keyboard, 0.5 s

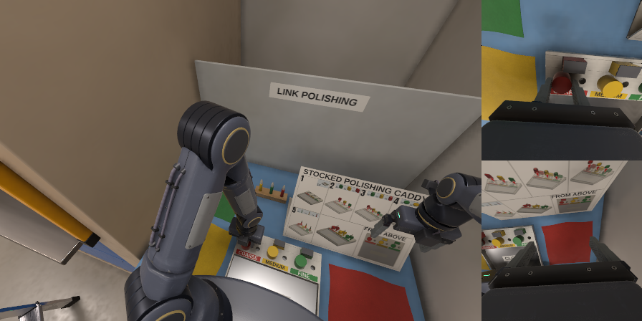R 431 534 209, 0 100 1, 95 0 -32, 110. L 19 728 277, 0 100 0, 95 0 -32, 39. Base. Camera 787, 0 73 69, 100 0 0

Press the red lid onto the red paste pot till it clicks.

L> f3 x39
